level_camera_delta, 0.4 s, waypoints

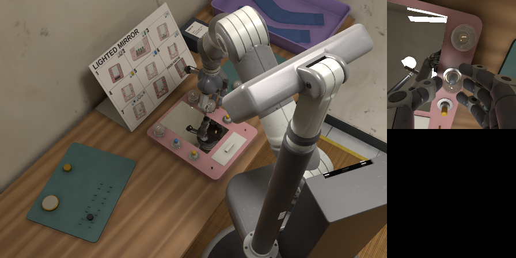R 58 1202 982, 1 100 0, 48 0 88, 34, tips 0 -28 176, 30 21 177, 0 30 179, -30 21 177. Base. Camera 1270, 0 81 58, 100 0 0

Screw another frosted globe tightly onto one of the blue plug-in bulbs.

R499501502500606500486t500508498i500501500m500489497r500501500 B500500500
